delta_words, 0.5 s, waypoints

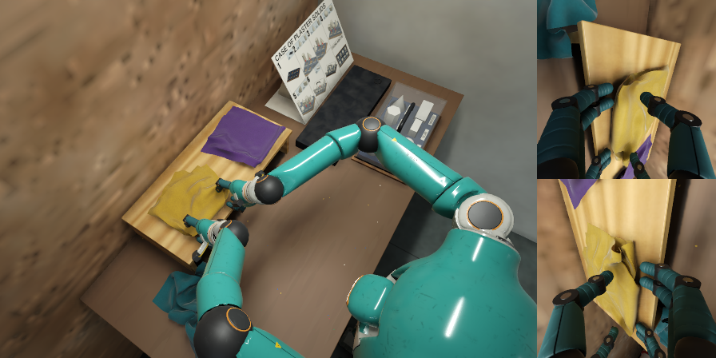R -161 958 516, -58 74 34, 63 67 -40, 36, tips 0 -27 146, 12 26 147, -12 26 147. L -241 958 403, -57 74 37, -62 -68 39, 37, tips 0 28 145, 12 -26 146, -12 -26 146. Base. Camera 1121, -3 86 51, 100 4 0

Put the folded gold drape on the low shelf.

R right 19 up 6 near 12 tipaway 0 close 1t500500500i500500500m500500500 L right 19 up 5 near 13 tipaway 0t500500500i500499500m500500500 B500500500
